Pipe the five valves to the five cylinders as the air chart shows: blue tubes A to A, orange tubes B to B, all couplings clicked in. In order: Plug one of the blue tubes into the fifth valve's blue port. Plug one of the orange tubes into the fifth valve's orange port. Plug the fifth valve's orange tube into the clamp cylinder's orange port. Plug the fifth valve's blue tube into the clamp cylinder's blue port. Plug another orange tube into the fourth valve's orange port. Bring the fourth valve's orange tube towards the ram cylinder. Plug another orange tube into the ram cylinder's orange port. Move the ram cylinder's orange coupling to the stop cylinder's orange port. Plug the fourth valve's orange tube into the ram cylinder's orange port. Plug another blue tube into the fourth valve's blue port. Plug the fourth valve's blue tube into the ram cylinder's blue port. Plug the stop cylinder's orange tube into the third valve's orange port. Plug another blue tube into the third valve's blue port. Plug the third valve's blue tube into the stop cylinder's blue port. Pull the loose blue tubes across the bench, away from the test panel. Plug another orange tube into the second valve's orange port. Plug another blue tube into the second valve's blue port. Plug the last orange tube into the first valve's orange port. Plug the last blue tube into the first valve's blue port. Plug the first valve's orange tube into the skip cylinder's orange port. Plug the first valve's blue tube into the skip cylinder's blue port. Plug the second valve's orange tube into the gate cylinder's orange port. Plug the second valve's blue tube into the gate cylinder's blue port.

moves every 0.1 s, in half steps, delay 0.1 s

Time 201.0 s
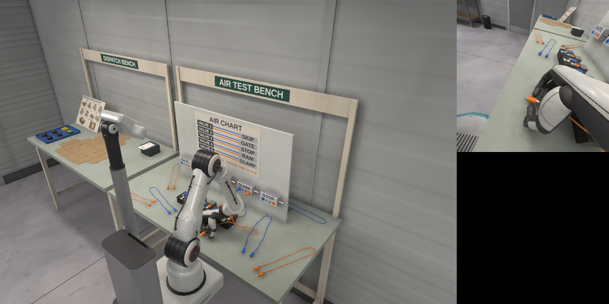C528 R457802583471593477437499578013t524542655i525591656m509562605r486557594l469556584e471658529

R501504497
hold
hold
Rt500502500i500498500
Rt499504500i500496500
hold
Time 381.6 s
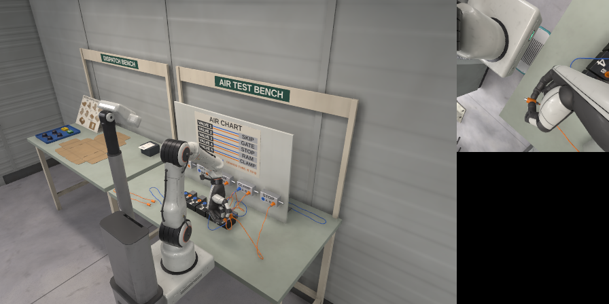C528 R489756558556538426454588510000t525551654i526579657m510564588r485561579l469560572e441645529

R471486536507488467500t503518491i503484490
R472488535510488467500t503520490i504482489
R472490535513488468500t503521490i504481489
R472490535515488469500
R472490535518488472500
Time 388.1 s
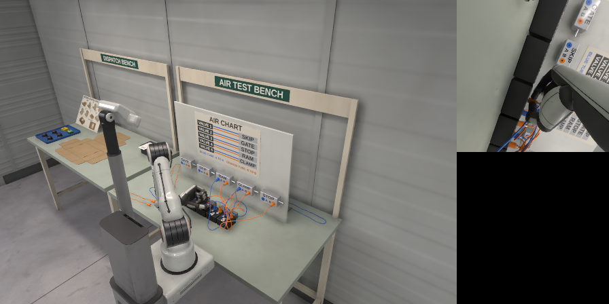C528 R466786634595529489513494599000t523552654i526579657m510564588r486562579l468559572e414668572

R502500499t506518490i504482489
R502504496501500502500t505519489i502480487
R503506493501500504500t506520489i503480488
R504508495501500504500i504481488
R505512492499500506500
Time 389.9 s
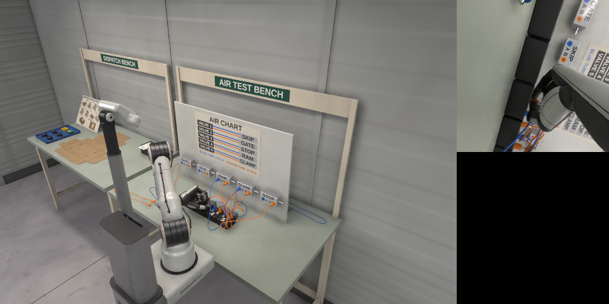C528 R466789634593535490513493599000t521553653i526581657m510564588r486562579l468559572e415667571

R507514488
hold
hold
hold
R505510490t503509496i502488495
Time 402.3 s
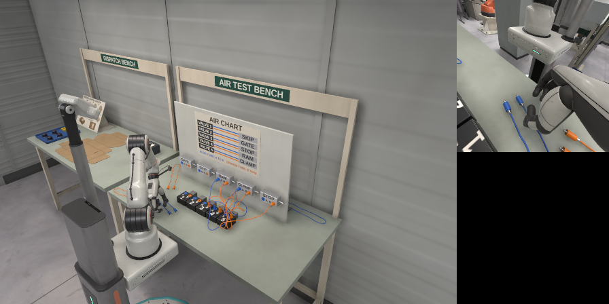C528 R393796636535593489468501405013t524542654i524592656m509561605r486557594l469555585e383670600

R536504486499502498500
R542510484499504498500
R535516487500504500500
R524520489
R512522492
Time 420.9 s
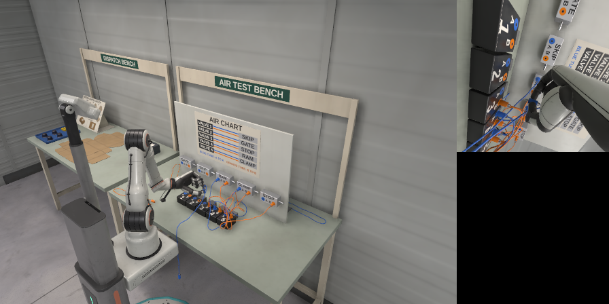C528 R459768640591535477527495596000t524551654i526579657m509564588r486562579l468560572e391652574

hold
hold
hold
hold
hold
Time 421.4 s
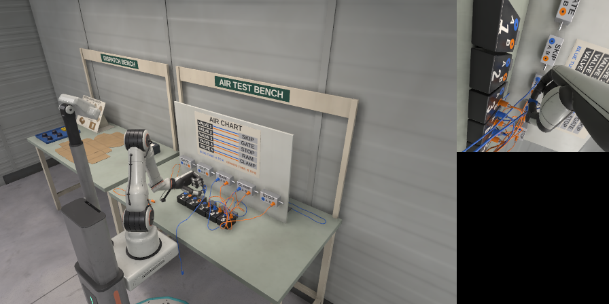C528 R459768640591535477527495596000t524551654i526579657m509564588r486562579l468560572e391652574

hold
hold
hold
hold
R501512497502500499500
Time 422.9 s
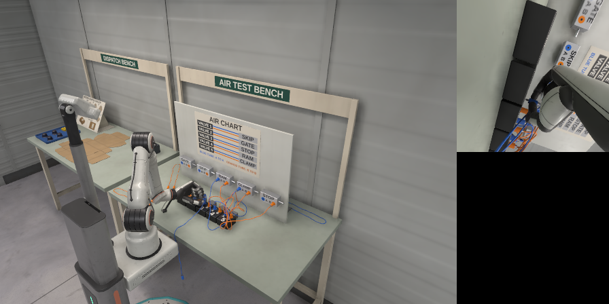C528 R458785640592532477526494596000t523551654i526579657m509564589r486562579l468560572e391663592

R501508497
R501510497t503512495i502489494m500500501
R502510496t503514494i502487493
Rt504516493i503485491
Rt505518492i504483490
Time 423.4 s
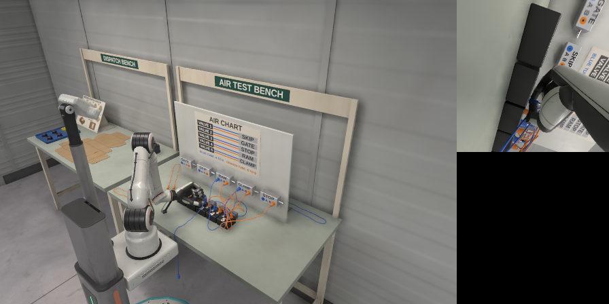C528 R458787641592533477526494596000t522551654i526579657m509564589r486562579l468560572e391665594

Rt505520491i504481489
Rt505521490i504480488
hold
hold
hold
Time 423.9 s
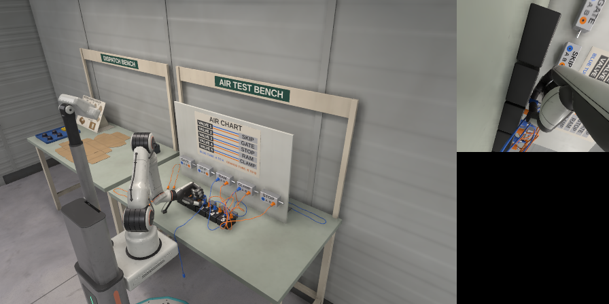C528 R458787641592533477526494596000t522552654i527579657m509564589r486562579l468560572e391664594

hold
hold
hold
hold
hold
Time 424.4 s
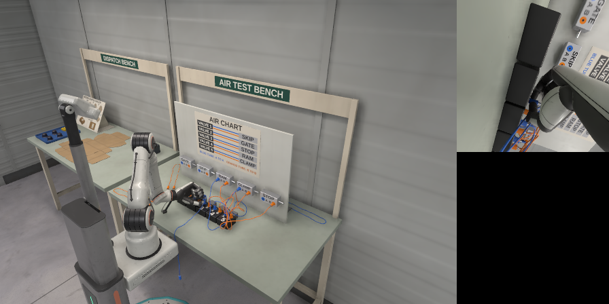C528 R458787641592533477526494596000t522552654i527579657m509564589r486562579l468560572e391664594

hold
R503508493498500501500
R503512493499500503500
R503514491501500504500
R505516490501500504500
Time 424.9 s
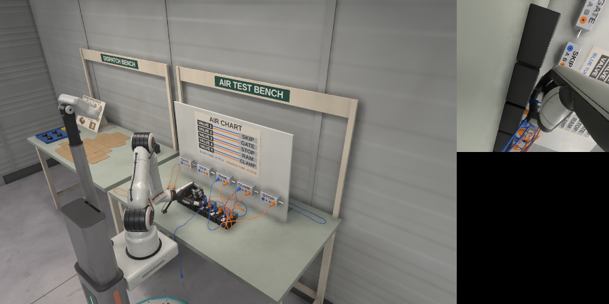C528 R458788641591534477526494596000t521552654i527579657m509564589r486562579l468560572e391664594

R505516490501500504500
R502514489499500506500
R504516488
R503518486
R505518485
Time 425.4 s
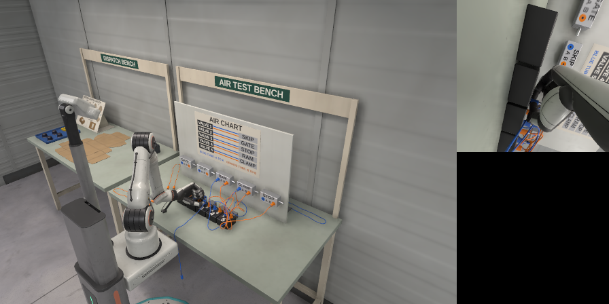C528 R458789640590538478527493596000t521552654i527580657m509564589r486562579l468560572e392663593

R505518485
hold
hold
hold
hold
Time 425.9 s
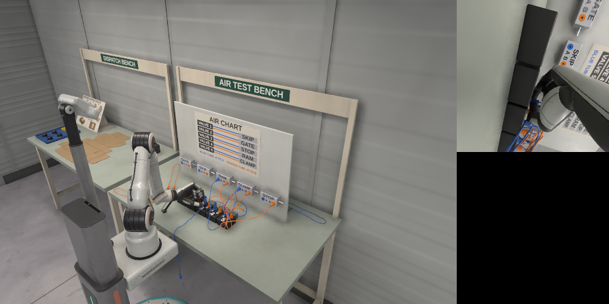C528 R458789640590538478526493596000t521553654i527580657m509564589r486562579l468560572e392663593

hold
hold
hold
hold
hold
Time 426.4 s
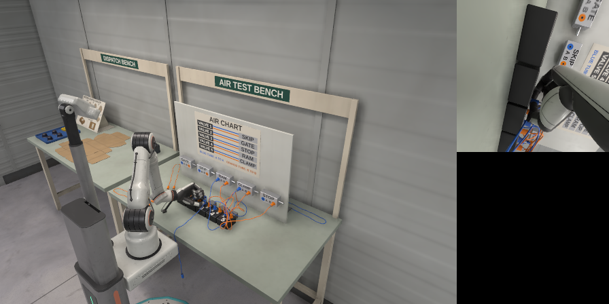C528 R458789640590538478527493596000t521553654i527580657m509564589r486562579l468560572e392663593

hold
hold
hold
R504514488i504478487
R502508492t506515492i503483490m500499503r500499502l501499502
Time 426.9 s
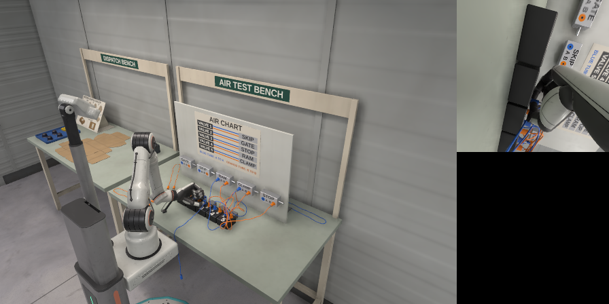C528 R458789640590538478527493596000t521553654i527580657m509564589r486562579l468560572e392663593

R503504493t505502498i501497496m500499508r500496508l501498503
R501504494t503491500i498509499m500496512r500498508l501497510
R499506496t501489501i495511500m500498511r500497511l501497510
Rt501488502i497512501m500500509
R496500498t502490503i498506501m500500503r500498505l501499504
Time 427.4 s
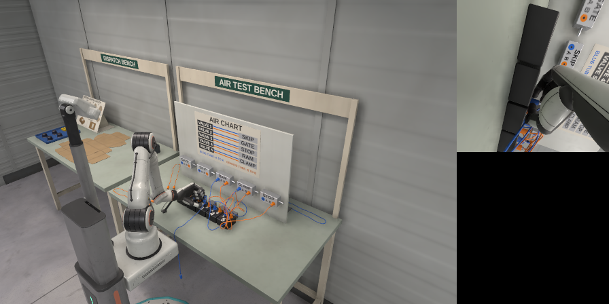C528 R458789640590538477527494596005t523547653i526587656m509560601r486558588l469556581e392663592

R488500500i499501500m500501502r500500502
R476500504
R467500505
R462490508t503500500i500499500
R462478508t503502499
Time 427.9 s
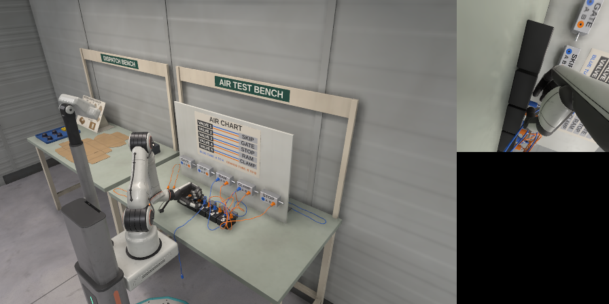C528 R453789641590537477526495596018t523537656i524592656m509561605r486557594l470555585e389663593

R469462508t501503499
R479454504t499504499
R490458499
R494470499
R498484501
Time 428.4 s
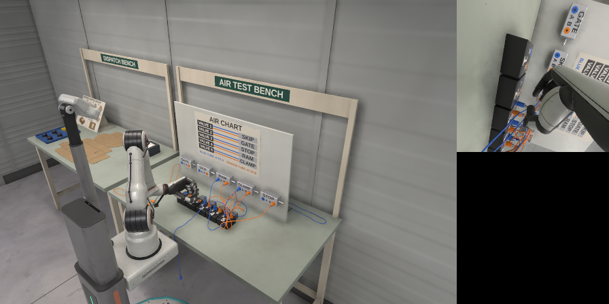C528 R447780643590538478526495596014t525541655i524592657m509562605r486557594l470555585e385658585

hold
R501500497502500499500
hold
hold
hold
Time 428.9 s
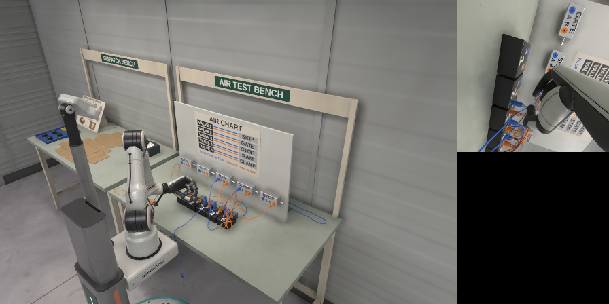C528 R446778643590537478526494596014t524541655i524592657m509562605r486557594l470555585e385657583

hold
hold
hold
hold
hold
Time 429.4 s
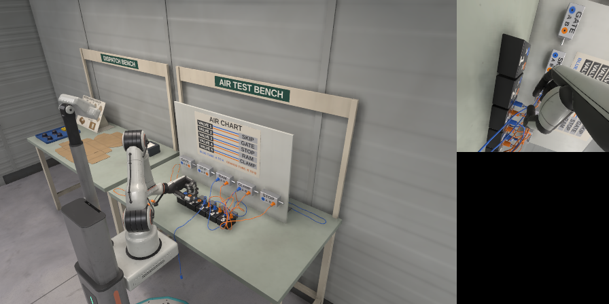C528 R446778643590537478526494596014t524541655i524592657m509562605r486557594l470555585e385657584

R502496499t500499500i500501500
R499482498t500497500i500502500
R494466499
R491446501
R491430501i500501500
R494416499
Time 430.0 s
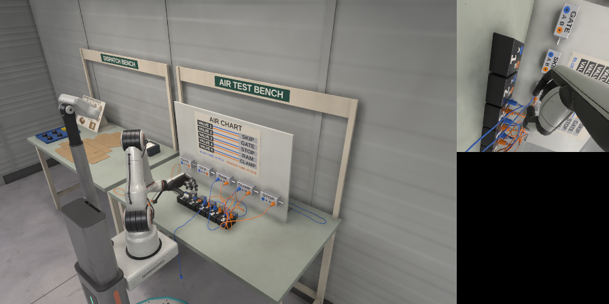C528 R445772644590537478526494596018t524539655i524594657m509562605r486557594l470555585e385653577

R496414498
R497430499
R500448500
R502470499
R502486499
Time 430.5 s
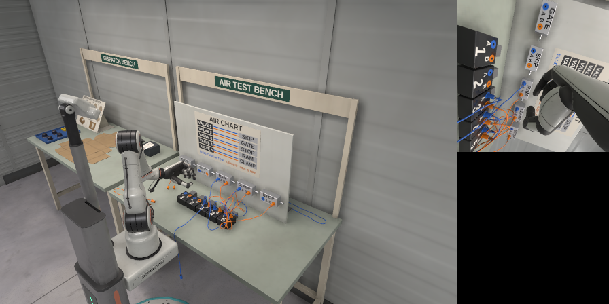C528 R444753644590538478526494596018t524538655i524595657m509562605r486557594l470555585e386646559

hold
hold
hold
B496494500
B489485500
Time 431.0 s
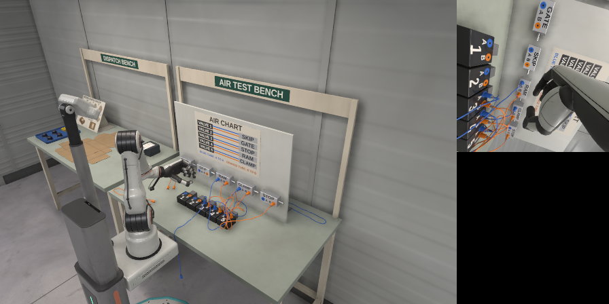C528 R444751644590537478526494596018t524538655i524595657m509562605r486557594l470555585e386646558

B481474500
B473465500
B468458501
B465453501
B464451500
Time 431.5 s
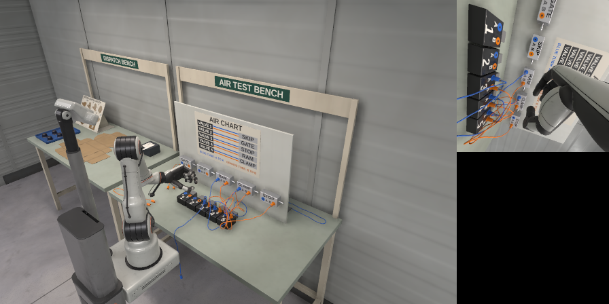C528 R447751628590537477527494596018t524538655i524595657m509562605r486557594l470555585e390646539

B462449500
R501498497 B464452501
B468458501
B474464500
B480473500
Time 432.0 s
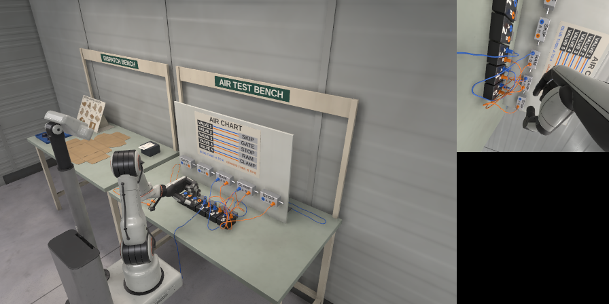C528 R454751596590537478526494596018t524538655i524595657m509562605r486557594l470555585e397646508

B487483500
hold
hold
hold
hold
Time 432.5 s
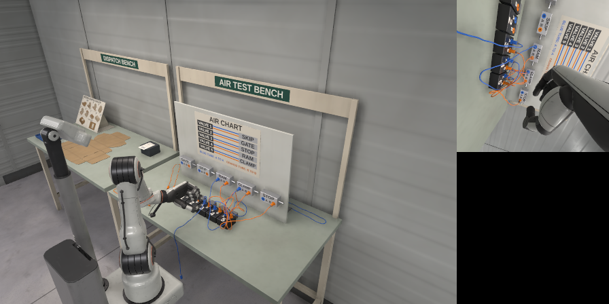C528 R457751584590538478526494596018t524538655i524595657m509562605r486557594l470555585e399646498

hold
R490514495500498500500
R477532494500494500500
R459546491500490500500
R443552489498488501500
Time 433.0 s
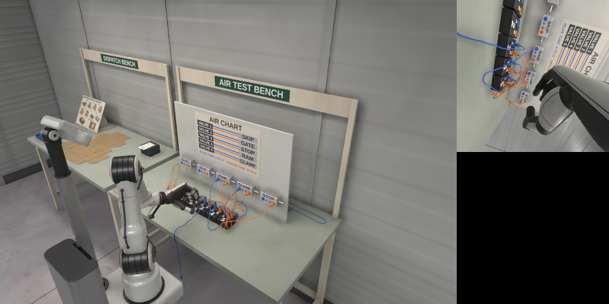C528 R454754584591537480524494597018t524538655i524595657m509562605r486557594l470555585e398647501

R428554485497486499500
R418552484497484499500
R413548483497484502500
R414546484497486502500
R415552483497486502500
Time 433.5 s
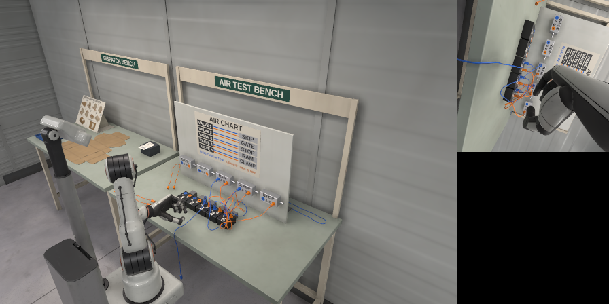C528 R434768582593537492510495599018t524538655i524595657m509562605r486557594l470555585e390650508

R421558484497488502500
R429566486497490502500
R437576488497490502500
R446584490498490504500
R454590492499492503500
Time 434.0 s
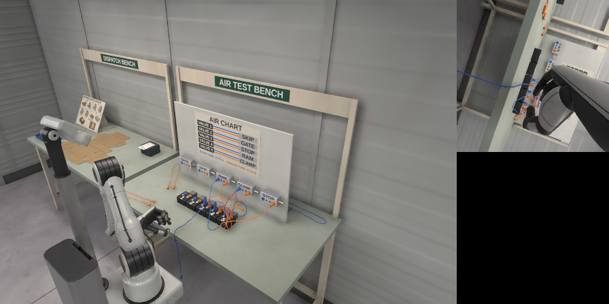C528 R415783579593536502499497600018t524538655i524595657m509562605r486557594l470555585e373659519

R462592493499494503500
R468598495497494502500
R473596496497494502500
R478598495499494503500
R482598498499494503500
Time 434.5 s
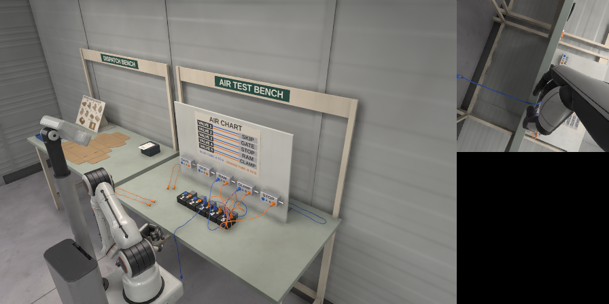C528 R403808578593536508492499600018t524538655i524595657m509562605r486557594l470555585e354680532

R486596500499494503500
R491598501498494504500
R498598504
R503600508499496503500
R507596510
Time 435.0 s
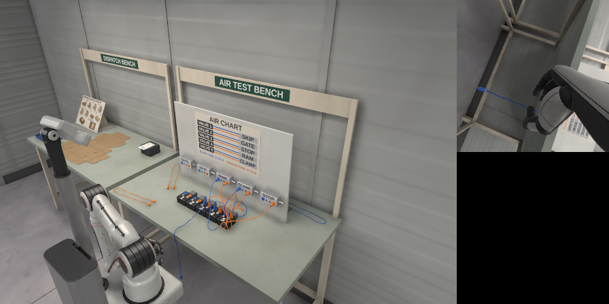C528 R399835578592536511488499599018t524538655i524595657m509562605r486557594l470555585e344707540

R514582510499496503500
R516568511
R516552511
R514534510
R510518508
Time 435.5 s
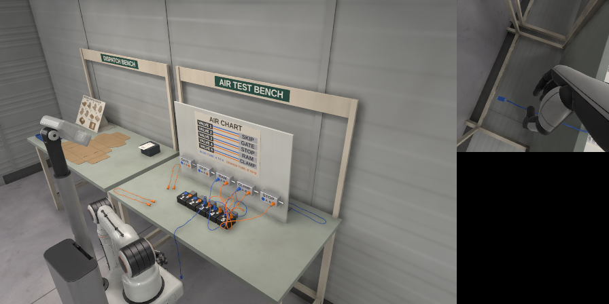C528 R402859582592536513486500599018t524538655i524595657m509562605r486557594l470555585e345728546

R507510503
hold
R502498499501498502500
hold
hold
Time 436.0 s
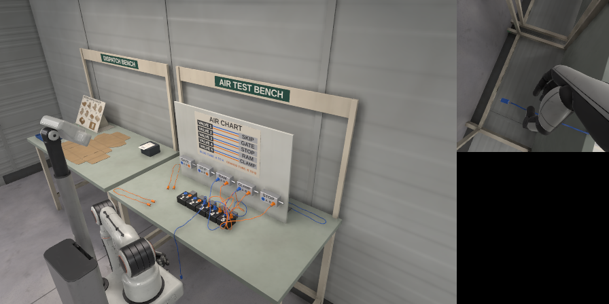C528 R404862583592537514485500599018t524538655i524595657m509562605r486557594l470555585e347731547

hold
hold
R500516500
R502534499
R506552498
R512562500
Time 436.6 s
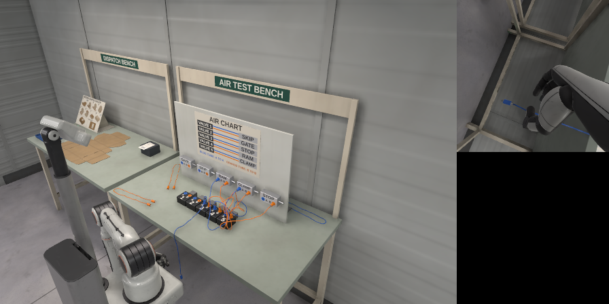C528 R404865583592537514485499599018t524538655i524595657m509562605r486557594l470555585e347734547

R519564500
R527558502
R534544502
R537528502
R530516502
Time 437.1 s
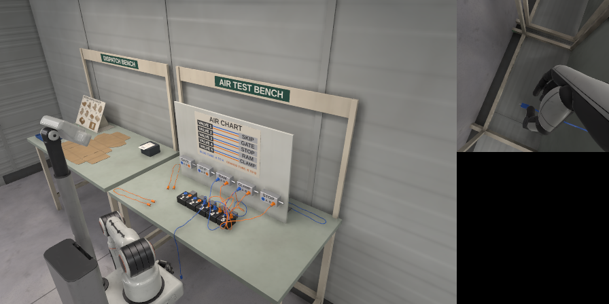C528 R408880583592537514486500599018t524538655i524595657m509562605r486557594l470555585e352750549

R523508502
R512502500
hold
hold
R500498500
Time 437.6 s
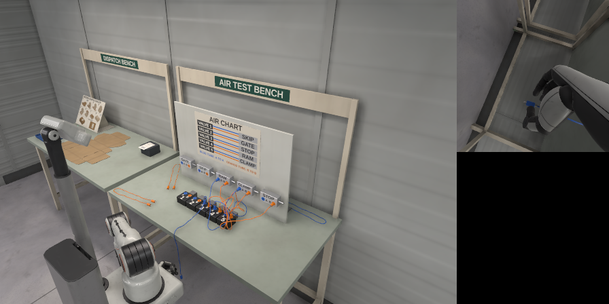C528 R415884584592537514485499599018t524538655i524595657m509562605r486557594l470555585e357753551

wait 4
R500498500
hold
hold
hold
R508498502
R517498504
R523500502
R523500502
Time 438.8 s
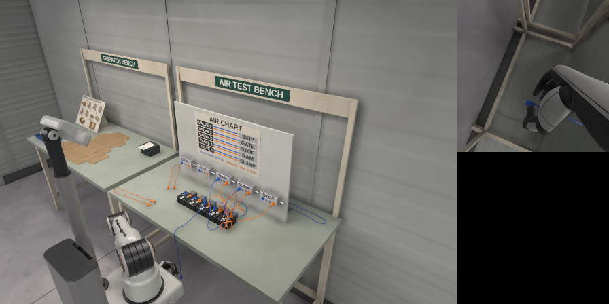C528 R416883585592537514485499599018t524538655i524595657m509562605r486557594l470555585e359752552

R519498500
R514498500
hold
hold
hold
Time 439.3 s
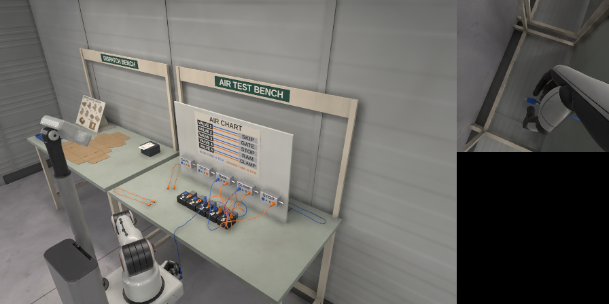C528 R420883585592537514485499599018t524538655i524595657m509562605r486557594l470555585e363753555

Rt500506500i500495500
hold
Ri500495500
Ri501495500
Ri501495500
Rt500501500i501495500
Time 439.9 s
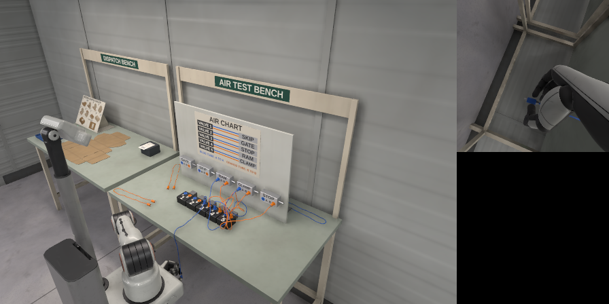C528 R420883585592537514485499599009t524544655i525589657m509562605r486557594l470555585e363753555

Rt500503500i500495500
Rt500504500i500495500
Rt500504500i500495500
Rt500504500i501494500
Rt500504500i501494500
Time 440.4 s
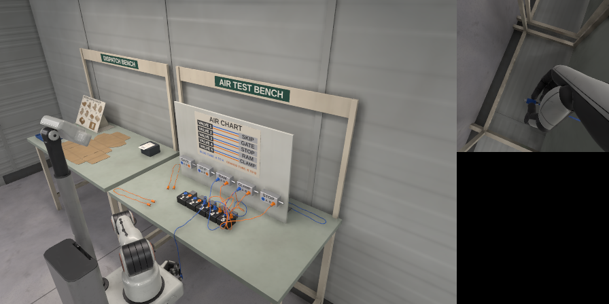C528 R420883585592537514485499599002t524548655i526581657m509562605r486557594l470555585e363753555

Rt500504500i501494500
Rt500502499i500497498
Rt501506496i501494495m500500497r500500497l500501497
Rt501511494i502490493m500499495r500500496l501501496
Rt501512494i502489493r500500496
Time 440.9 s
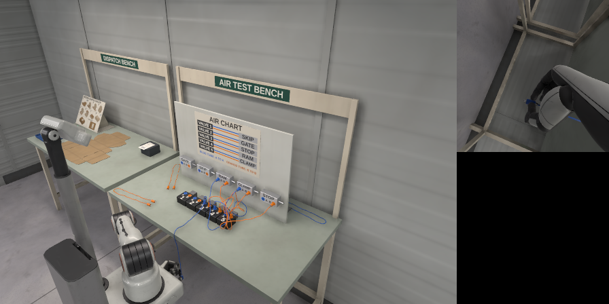C528 R420883585592537514485499599000t524549655i526578658m509562605r486557593l470555584e363753555

Rt501513494i502488493m500500495r500500496l501501496
Rm500500495r500500496
Rr500501496l501501497
Rm500500496r500501496l500501497
Rm500500496r500501496l500501497
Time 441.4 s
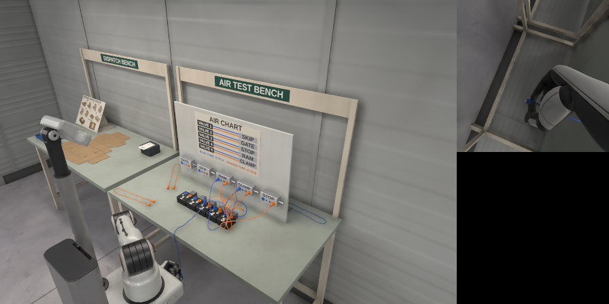C528 R420883585592537514485499599000t525549655i526578657m510561596r486557586l470557578e363753555

hold
Rm500501496r499501497l500501497
hold
Rm500502498r499502498l500501498
Ri502488494m500502498r500502498
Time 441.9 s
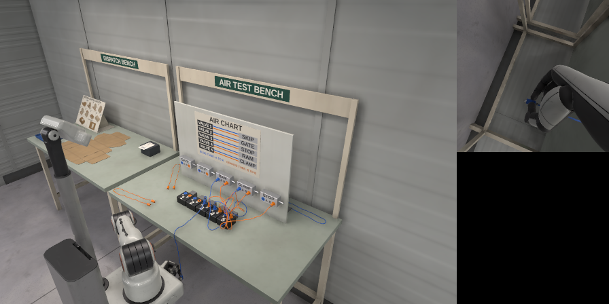C528 R420883585592537514485499599000t525549655i526578657m510562591r486559581l469559574e363753555

hold
hold
hold
R498494497t502518491i504483490m500500501
R496486493t502522488i504479486
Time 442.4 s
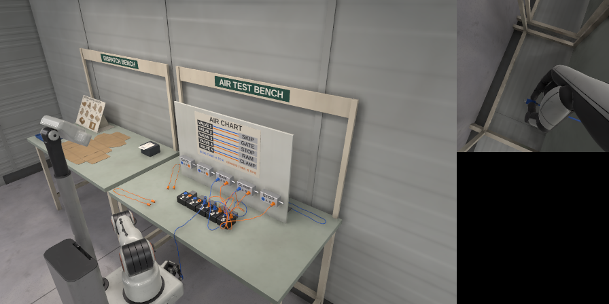C528 R420883585592537514485499599000t525549655i526578658m510564589r486560580l469559573e363753555

R491478489t503523488i505478486r499501500
R489474486
R489472486t502523488
R491474487
R493480490
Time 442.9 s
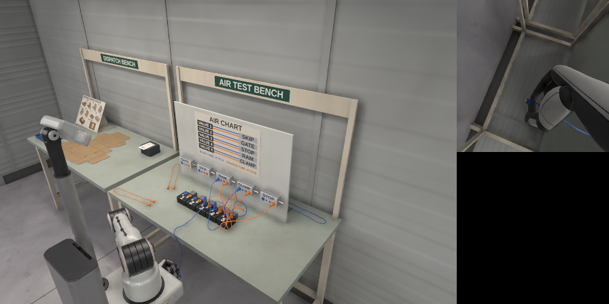C528 R418878582592538514485499599000t525550655i526578658m510564590r485561580l469559573e359747554

R496488493
hold
hold
hold
R496480493500502500500
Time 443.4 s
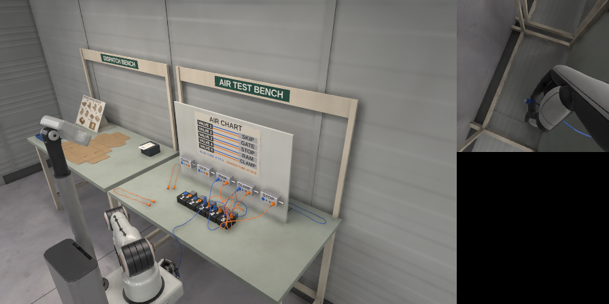C528 R416875581592538514485499599000t525550655i526578658m510564590r485561580l469559573e356745553

R490458488503506501500
R483436485511512502500
R484424482517518504500
R482416483522522505500
R486420485524526504500
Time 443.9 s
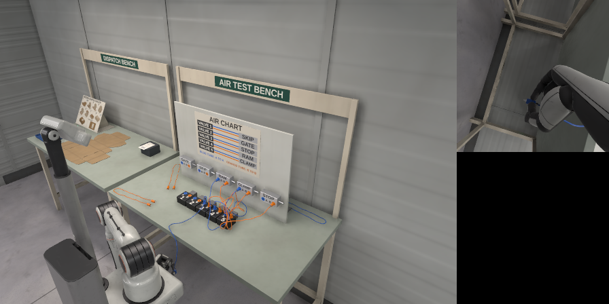C528 R413863578592539510493492599000t525550655i526578658m510564590r485561580l469559573e350734550

R487422487525528505500
R488424489525530505500
R491428489525528503500
R493428490525528503500
R496428491527528504500
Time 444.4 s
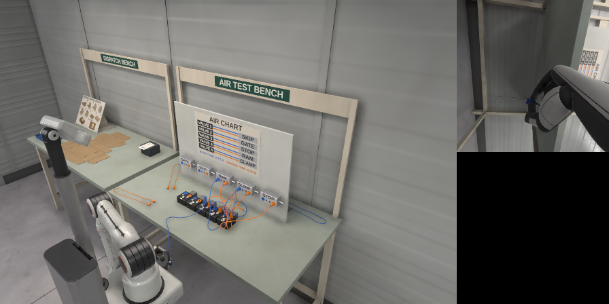C528 R409843574590544498517470594000t525550655i526578658m510564590r485561580l469559573e346718545

R495428492525528505500
R496430491525528505500
R499428491527528504500
R502428492525528503500
R505430492524528504500
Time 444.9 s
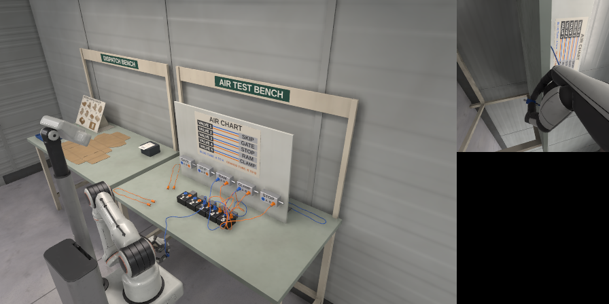C528 R408822570584552486543449574000t525550655i526578658m510564590r485561580l469559573e348702541

R507428493525528505500
R511430491525528505500
R513432491524528504500
R516434492524528504500
R521436491525528503500
